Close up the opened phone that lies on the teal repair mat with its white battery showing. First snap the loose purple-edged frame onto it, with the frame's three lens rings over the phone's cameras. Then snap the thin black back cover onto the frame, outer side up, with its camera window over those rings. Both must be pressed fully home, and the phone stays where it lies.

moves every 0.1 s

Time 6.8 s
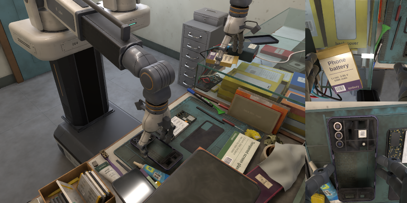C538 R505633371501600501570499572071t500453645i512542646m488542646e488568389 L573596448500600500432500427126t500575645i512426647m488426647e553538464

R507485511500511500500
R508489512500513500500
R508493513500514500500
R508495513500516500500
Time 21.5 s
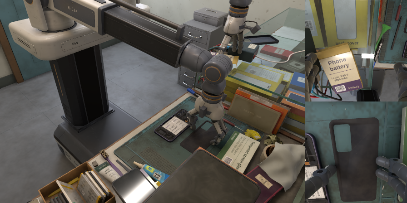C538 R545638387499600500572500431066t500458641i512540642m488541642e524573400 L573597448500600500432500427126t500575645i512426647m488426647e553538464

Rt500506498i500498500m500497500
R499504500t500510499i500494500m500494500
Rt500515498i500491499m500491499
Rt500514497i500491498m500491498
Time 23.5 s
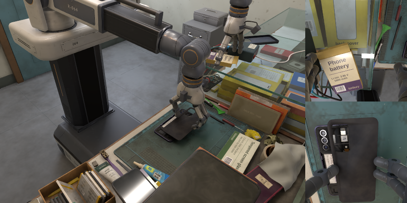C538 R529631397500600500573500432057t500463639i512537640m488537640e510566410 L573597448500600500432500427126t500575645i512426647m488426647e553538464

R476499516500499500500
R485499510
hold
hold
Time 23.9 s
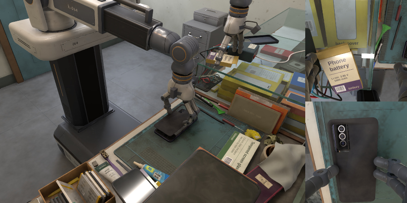C538 R524631400500600500574500432057t500463639i512537640m488537640e503566415 L573597448500600500432500427126t500575645i512426647m488426647e554538464

hold
hold
R500504501
R500509501501500501500
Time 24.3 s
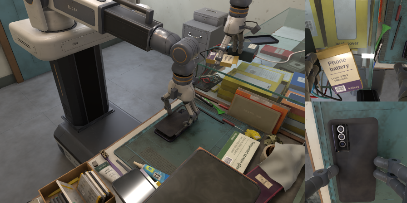C538 R524632400500600500574500432057t500463639i512537640m488537640e504567414 L573597448500600500432500427126t500575645i512426647m488426647e554538464

R500510500
R500507500
R499505500
R499503501
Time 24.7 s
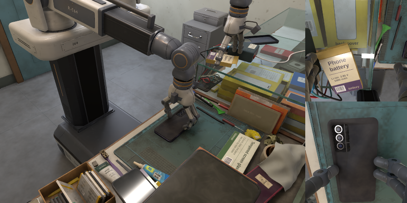C538 R525636400499600501574501432057t500463639i512537640m488537640e505570414 L573597448500600500432500427126t500575645i512426647m488426647e553538464

R499501501
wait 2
Rt500507498i500495499m500495499
Rt500499500i500499500m500499500
R500499500t500498502i500502502m500502502
Rt500498503i500502503m500502503
hold
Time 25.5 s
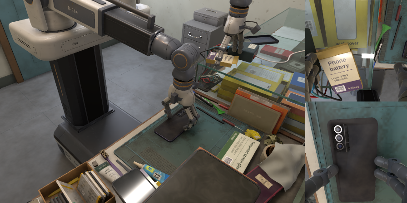C538 R525636400499600501574501432059t500462641i512539642m488539643e505570414 L573597448500600500432500427126t500575645i512426647m488426647e553538464

hold
hold
R499500501t500498501
R499499501t500497501
R499497501
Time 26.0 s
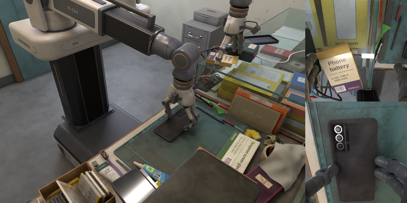C538 R525636400499600501574501432060t500462642i512539643m488539643e505570414 L573597448500600500432500427126t500575645i512426647m488426647e554538464

R498496500t500496501
R497495500499500499500
R496495499t500499500i500501500m500501500
R496496499i500502500m500502500
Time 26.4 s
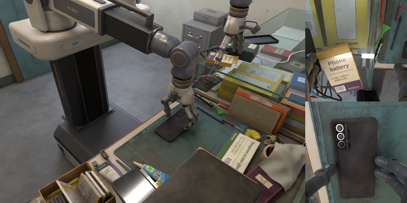C538 R524634400500600500574500432063t500458643i512539643m488539643e503569414 L573597448500600500432500427126t500575645i512426647m488426647e554538464

Rt500499499
Ri500502500m500502500
Rt500499500
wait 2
Rt500504494i500495493m500496493
Rt500505493
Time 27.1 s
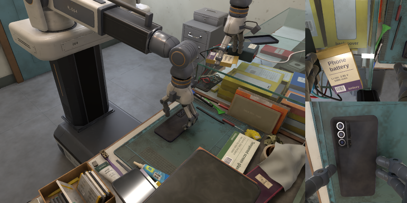C538 R523634400500600500574500432064t500459641i512540642m488540642e503569414 L573597448500600500432500427126t500575645i512426647m488426647e554538464

Ri500496493m500496493
Rt500503496i500497494m500496494
hold
Rt500501498
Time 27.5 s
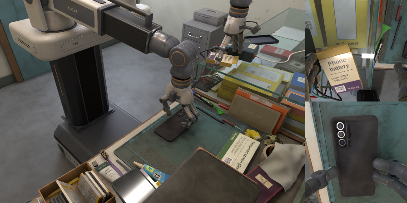C538 R523634400499600500574500432052t500464634i512533633m488533633e503569414 L573597448500600500432500427126t500575645i512426647m488426647e554538464

Rt500501498
Rt500502500i500498499m500499499
Rt500505501i500495498m500495498
Rt500501499i500499500m500501500
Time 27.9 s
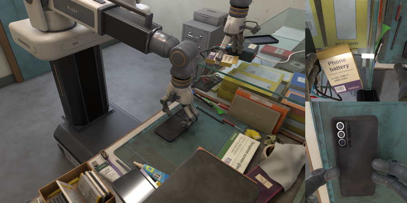C538 R523634400499600500574500432046t500467633i512531631m488531631e503569414 L573597448500600500432500427126t500575645i512426647m488426647e554538464

R499501501t500500498i500501501
R499505501m500502501
R499508501t500499499i500502500m500501500
R499509500i500501500
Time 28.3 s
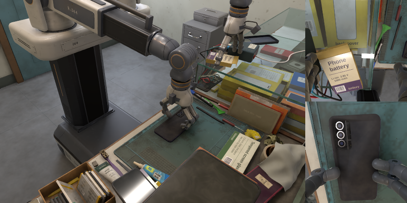C538 R523637400499600500574500432049t500466631i512533632m488533632e503571414 L573597448500600500432500427126t500575645i512426647m488426647e553538464

R499508500500500499500
R500507500
R500506501
R499508501
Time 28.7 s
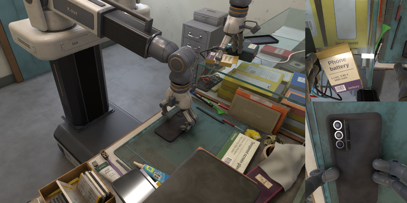C538 R523639400500600500574500432050t500466630i512533631m488533631e503573414 L573596448500600500432500427126t500575645i512426647m488426647e553538464

R499511501
R499513501m500500501
R500514501t500500503i500500502m500500502
hold
R499511501i500500503
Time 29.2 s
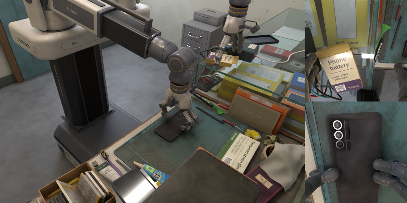C538 R523639400501600499574499432050t500466629i512533630m488533630e503573414 L573596448500600500432500427126t500575645i512426647m488426647e553538464

R499506501t500501504m500500503
R500501501t500500504i500500503
R500496501t500500504i500500503m500499503
R500492501
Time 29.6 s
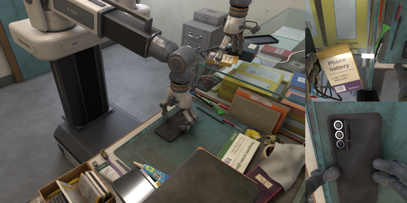C538 R523638400500600500574500432049t500467632i512533633m488533633e503572414 L573597448500600500432500427126t500575645i512426647m488426647e554538464

R500489501m500499500
R499489500t500500499i500500499m500500499
Rt500500498m500500498
Rt500500498i500500498
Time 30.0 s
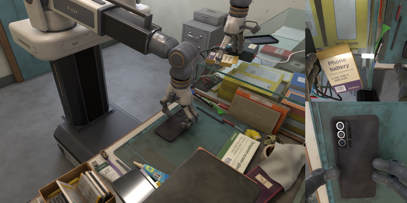C538 R523635400500600500574500432049t500466632i512533633m488533633e503569414 L573597448500600500432500427126t500575645i512426647m488426647e554538464

hold
hold
R500488501t500496506i500509512m500509512
R499476501t500483514i500517515m500518515
R495463504t500483513
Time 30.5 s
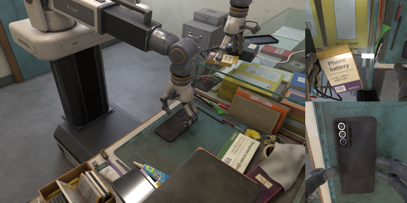C538 R523631400500600500574500432065t500460638i512543642m488542642e502566414 L573597448500600500432500427126t500575645i512426647m488426647e553538464

R491454506
R487451509i500502501
R485454510
R487463509
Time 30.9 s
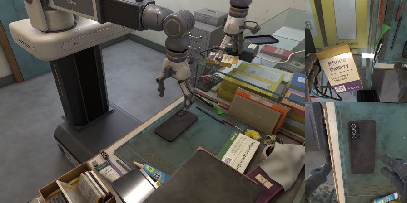C538 R519612403501600500574500433085t500448646i512550647m488551647e497550417 L573597448500600500432500427126t500575645i512426647m488426647e554538464

R491474507
R495486504
hold
hold
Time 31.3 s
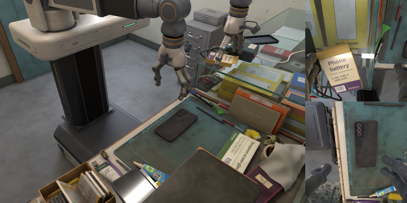C538 R516605405500600500574500433085t500448646i512550647m488551647e495544419 L573597448500600500432500427126t500575645i512426647m488426647e554538464

hold
hold
hold
hold
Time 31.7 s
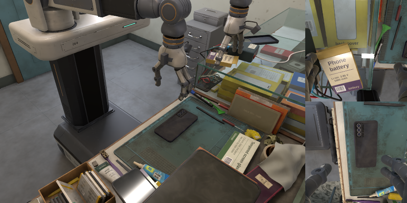C538 R516605405500600500574500433085t500448646i512550647m488551647e495545419 L573597448500600500432500427126t500575645i512426647m488426647e553538464

hold
hold
